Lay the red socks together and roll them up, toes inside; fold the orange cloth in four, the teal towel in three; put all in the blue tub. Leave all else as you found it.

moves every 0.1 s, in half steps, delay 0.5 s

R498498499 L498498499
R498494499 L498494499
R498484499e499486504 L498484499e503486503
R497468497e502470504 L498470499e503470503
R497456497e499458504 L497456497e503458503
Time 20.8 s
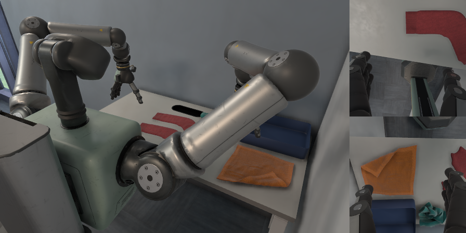C531 R562624433500600500410500544126t500425645i523574647m500574647r477574647e560540358 L443623502500600500590500457126t500576645i523426647m500426647r477426647e377538465

R497446497e496452505 L497446497e504454498
R498446499e496454505 L500448497e504456498
R498454499e498456506 L498454499e504458501
R498458499e499458504 L498458499e504460501
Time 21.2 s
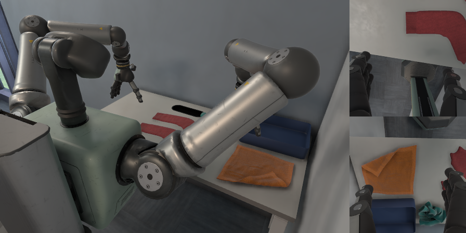C531 R562620433500600500410500544126t500425645i523574647m500574647r477574647e560537358 L443619502500600500590500457126t500576645i523426647m500426647r477426647e377535465

R498458499e499458504 L498458499e504460501
R498458499e501460506 L498460499e503462503
R498458499e501460506 L497458497e503462503
R498458499e501460506 L498458499e503460503
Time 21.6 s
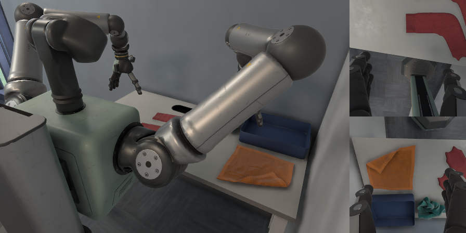C531 R562610433500600500410500544126t500425645i523574647m500574647r477574647e559527358 L443608501500600500590500457126t500576645i523426647m500426647r477426647e377525465

R498460499e501460506 L498460499e503460503
R498468499e503464505 L498468499e503464505
R498480499e503474505 L498480499e503474505
hold
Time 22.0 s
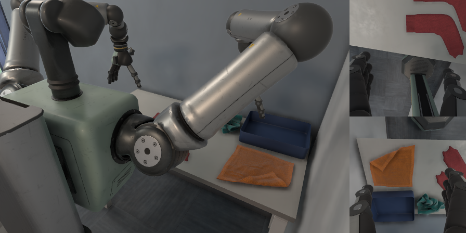C531 R562601433500600500410500544126t500425645i523574647m500574647r477574647e559518358 L443599502500600500590500457126t500576645i523426647m500426647r477426647e377516465

hold
hold
hold
hold
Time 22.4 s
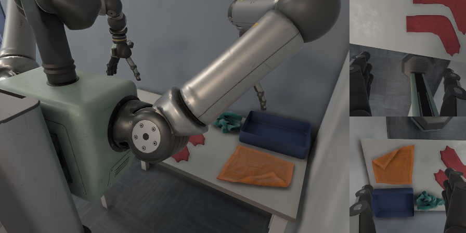C531 R562594433500600500410500544126t500425645i523574647m500574647r477574647e560511359 L443593502500600500590500457126t500576645i523426647m500426647r477426647e377508465

B501502500
B504510498
B508520496
B513531495
R491496505 B517540494
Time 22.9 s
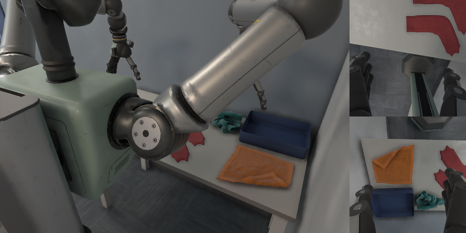C531 R562594433500600500410500544126t500425645i523574647m500574647r477574647e560511359 L443593502500600500590500457126t500576645i523426647m500426647r477426647e377508465

B520548492
L494500501 B523553491
B525558491
B525560490
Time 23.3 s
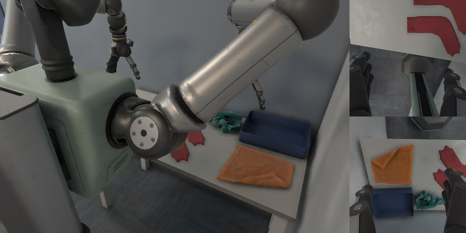C531 R559594436499600500410499545126t500425645i523574647m500574647r477574647e554510364 L441592505500600500590501456126t500576645i523426647m500426647r477426647e372508472

B525560490
B526560490
B524556491
B522552491
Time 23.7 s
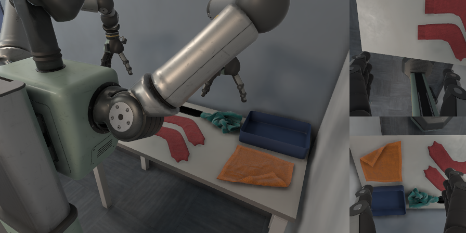C531 R544594451500600500412500547126t500425645i523574647m500574647r477574647e538510379 L428593524500600500589500454126t500576645i523426647m500426647r477426647e359508492

B518544493
B515536494
B511526495
B507516497
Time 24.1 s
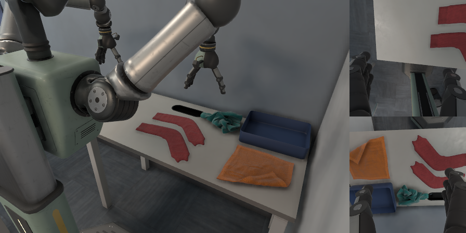C531 R528594469500600500413500549126t500425645i523574647m500574647r477574647e520511397 L414593545500600500588500452126t500576645i523426647m500426647r477426647e345508516

hold
hold
hold
hold
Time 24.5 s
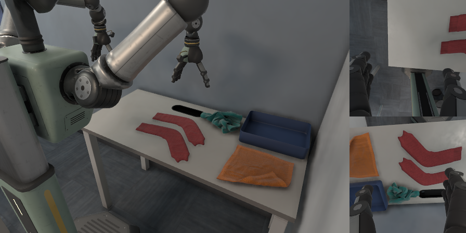C531 R517594483500600500414500551126t500425645i523574647m500574647r477574647e509511408 L404593561500600500587500450126t500576645i523426647m500426647r477426647e336508530

hold
hold
hold
hold
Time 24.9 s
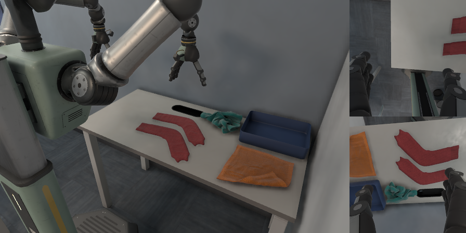C531 R516594484500600500414500551126t500425645i523574647m500574647r477574647e508511409 L404593562500600500586500450126t500576645i523426647m500426647r477426647e335508531

hold
hold
Li500495498r500495498
Li500485492r500485492
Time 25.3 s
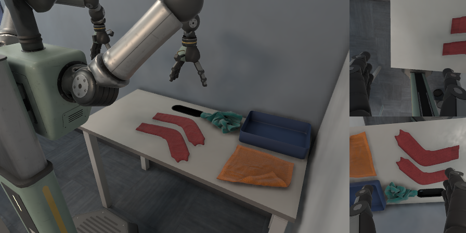C531 R516594484500600500414500551126t500425645i523574647m500574647r477574647e508511410 L404593562500600500586500450126t500576645i523426647m500426647r477426647e335508532

Li500483491r500483491
Li500478486r500478486
Li500484489r500484489
Li500489492r500489492
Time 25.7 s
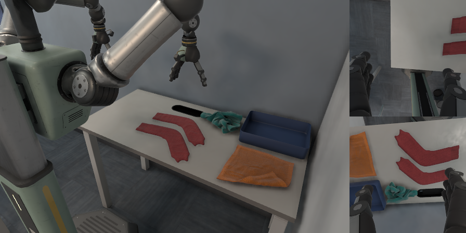C531 R516594484500600500414500551126t500425645i523574647m500574647r477574647e508511410 L404593562500600500586500450126t500576645i523426647m500426647r477426647e335508532

Li500495496r500495496
hold
hold
R500498497
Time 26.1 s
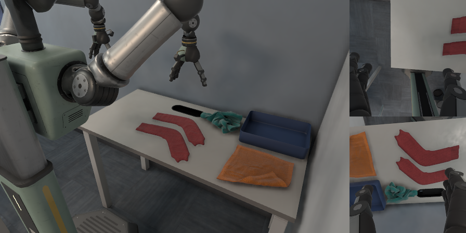C531 R516594484500600500414500551126t500425645i523574647m500574647r477574647e508511410 L404593562500600500586500450126t500576645i523402633m500426647r477402633e335508532

R505496494
R512496489501500498500
R518494484504500498500
R526492478
R531492471504500498500e497500475
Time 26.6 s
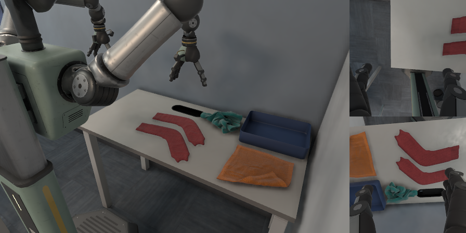C531 R517594484500600500414500551126t500425645i523574647m500574647r477574647e508511410 L404593562500600500586500450126t500576645i523397629m500426647r477397629e335508532

R535494467505500497500e498500467
R540494460507498498500e500504462
R543494457507498498500e500508459
R545498451507498498500e500514456
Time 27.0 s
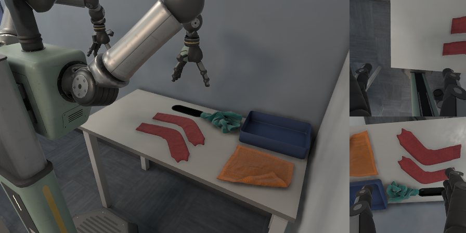C531 R522593480500600502414499551126t500425645i523574647m500574647r477574647e509511406 L404593562500600500586500450126t500576645i523397629m500426647r477397629e335508532

R546502447507498498500e501516454
R547506443508496499500e502520450
R543512442508494499500e502526447
R538520441507494501500e503532448
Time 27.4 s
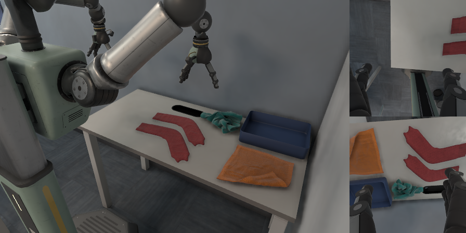C531 R530592473501600506414498550126t500425645i523574647m500574647r477574647e509512396 L404593562500600500586500450126t500576645i523397629m500426647r477397629e335508532

R537526440509492502500e505538447
R531534443510488503500e506542448
R525544448510486503500e507550451
R518552453510484503500
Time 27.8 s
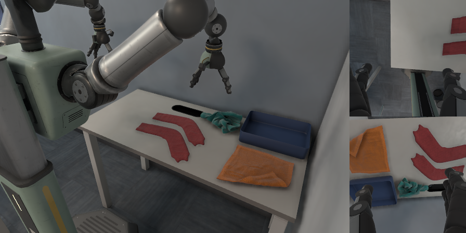C531 R540594462501599513412495547126t500425645i523574647m500574647r477574647e509518384 L404593562500600500586500450126t500576645i523397629m500426647r477397629e335508532

R510558462510482503500
R503564471510478503500e511562468
R494570482510476503500e515570476
R487574494510472503500e517570486
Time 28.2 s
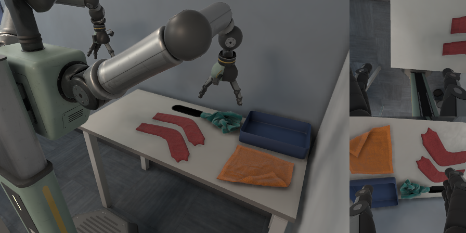C531 R548604449496598521408488538126t500425645i523574647m500574647r477574647e510528372 L404593562500600500586500450126t500576645i523397629m500426647r477397629e335508532

R481576505510468503500e519570495
R475576518512464502500e522574502
R469574529513462500500e522578511
R464570538513460500500e523572522
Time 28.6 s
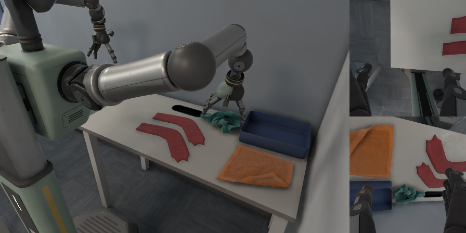C531 R549616444490596527404484523126t500425645i523574647m500574647r477574647e512542364 L404593562500600500586500450126t500576645i523397629m500426647r477397629e335509532

R459566547511456499500e529564531
R455562551511454496500e525556542
R454554556509452495500e524552546
R454548556509452492500e524544553 Le503500500
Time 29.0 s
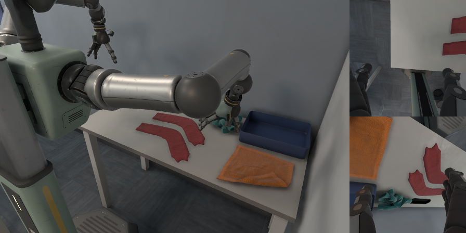C531 R544633448480593531402481495126t500425645i523574647m500574647r477574647e516557364 L404593562500600500586500450126t500576645i523397629m500426647r477397629e335508532

R455540559509450489500e524532556
R457530558509450489500e525520562
R461528551507450488500e522512562
R466522547507450485500e519508562
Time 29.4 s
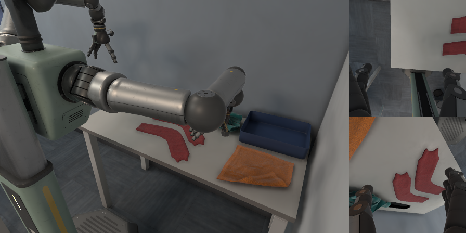C531 R535647459471591530409484461126t500425645i523574647m500574647r477574647e521569372 L404593562500600500586500450126t500576645i523397629m500426647r477397629e335508532

R473516542504452483500e516500562
R478512539503452484500e515492567
R485506534501454483500e514488565
R489504530501456480500e512480559
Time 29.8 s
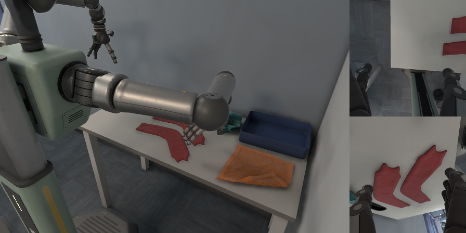C531 R526655471467591524430494429126t500425645i523574647m500574647r477574647e526574384 L404593562500600500586500450126t500576645i523397629m500426647r477397629e335509531

R495500525501458480500e507478552
R502496520500462482500e505474548
R507494516498464483500e502468548
R511492515497466482500e500470547
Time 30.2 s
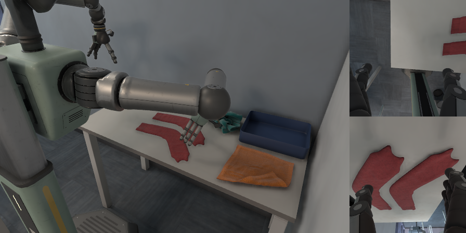C531 R521658479471595515460503408126t500425645i523574647m500574647r477574647e529572397 L404593562500600500586500450126t500576645i523397629m500426647r477397629e335508531

R514488511497470482500e500470538
R514488509497474485500e498472534
R515488507497476485500e497472529
R515488504496480486500e497476526
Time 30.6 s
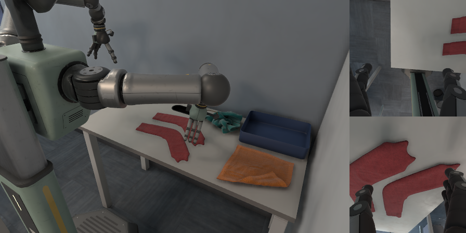C531 R523658484482598507493506400126t500425645i523574647m500574647r477574647e530567407 L404593562500600500586500450126t500576645i523397629m500426647r477397629e335508531

R514488501496484489500e497480523
R512488502498488490500e497482516
R508492499498490493500e497484513
R506492499498492496500
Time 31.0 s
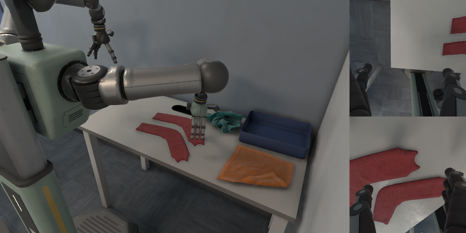C531 R526656486492600503511504401126t500425645i523574647m500574647r477574647e529560414 L404593562500600500586500450126t500576645i523397629m500426647r477397629e335508531

hold
hold
hold
hold
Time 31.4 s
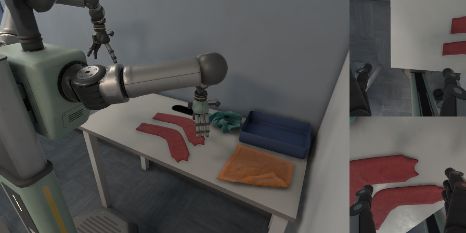C531 R530654486499600500522500403126t500425645i523574647m500574647r477574647e529556417 L404593562500600500586500450126t500576645i523397629m500426647r477397629e335508531

hold
R497496497
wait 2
R496498499
hold
Rt500501500i500499500m500499500r500499500 L498502499t500498500m500502500
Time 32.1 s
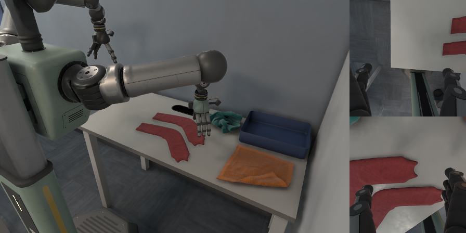C531 R530654486499600500524500403126t500425645i523574647m500574647r477574647e528556417 L404593562500600500586500450126t500576645i523397629m500426647r477397629e335508531

R498502499t500505500i500495500m500495500r500495500 L507510498t500495500m500505500
R498504499t500508500i500492500m500492500r500492500 L518520494501498498500t500492500m500508500
R499508502t500510500i500490500m500490500r500490500 L530536491t500490500m500510500
R499510502501500498500t500510500i500490500m500490500r500490500 L540546489503496500500t500490500m500510500
R497512500t500508500i500489500m500489500r500489500 L549552488504496498500t500491500m500511500
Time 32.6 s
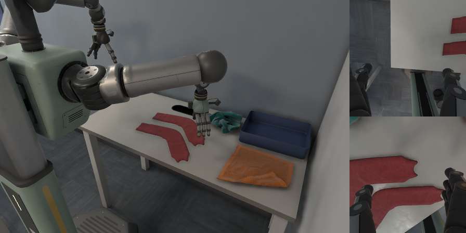C531 R529654486499600500523500403126t500425645i523573647m500573647r477573647e528556417 L404593562500600500586500450126t500575645i523397629m500427647r477397629e335508531

R497514500t500507499i500489499m500489499r500489499 L550554487503496497500t500493500m500511500
R497518500t500506499i500489499m500489499r500489499 L549554488503496497500t500494500m500511500
R497520500t500506500i500490500m500490500r500490500 L549554488503496497500t500494499m500511500
R497522503t500507499i500489500m500489500r500489500 L549556488503496497500t500493499m500511500
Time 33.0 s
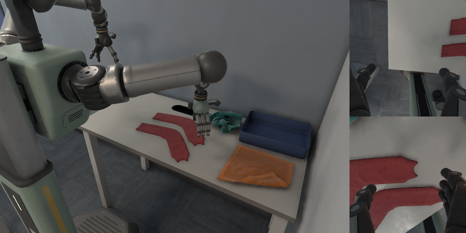C531 R529655487500600500524500403112t500434646i523564647m500564647r477564647e528557417 L409599561500600501587500451112t500566645i523397629m500436647r477397629e341511535

R497522503t500508499i500489500m500489500r500489500 L549556488503496497500t500492499m500511500
R497520500503500500500t500510500i500495500m500495500r500495500 L549554488503496497500t500492500m500512500
R497518500t500510500i500496500m500496500r500496500 L550554487503496497500t500491500m500511500
R497516500t500510500 L550554487504496498500t500491500m500505500
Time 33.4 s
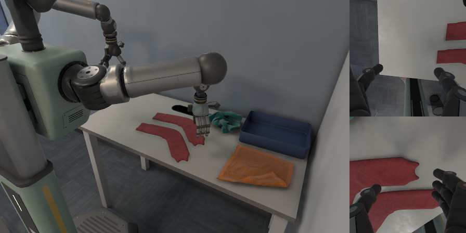C531 R529660487500600500524500403089t500443645i523549646m500549646r477549646e529558418 L422612559501600503589500454088t500557646i523397629m500451647r477397629e351517539

R497514500t500501500i500497500m500497500r500497500 L549556488504496498500t500491500m500504500
R497510500t500510499i500492499m500492499r500492499 L549556488503496497500t500491500
R497508500t500502500i500499500m500499500r500499500 L550554489503494497500t500491500
R497508500t500503500i500499500m500499500r500499500 L549554488503496497500t500498500m500505499
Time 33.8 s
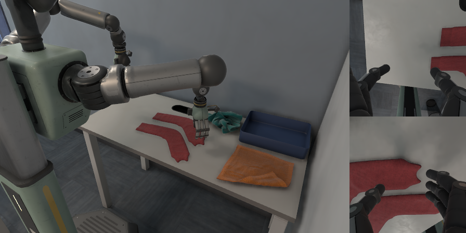C531 R529665488500600502524502403071t500452645i523540646m500540646r477540646e529561419 L434625557503600505590500457067t500549645i523397629m500464647r477397629e362525541

R497508500t500501501i500503501m500503501r500503501 L549556488503496497500t500489498i500502502m500519495r500502502
R497508500t500501500 L549556488503496497500t500498500i500500499m500500499r500500499
R497508500i500502500m500502500r500502500 L550556487503496497500t500498500m500498501
R497508500 L549554488504496495500t500499500m500490502
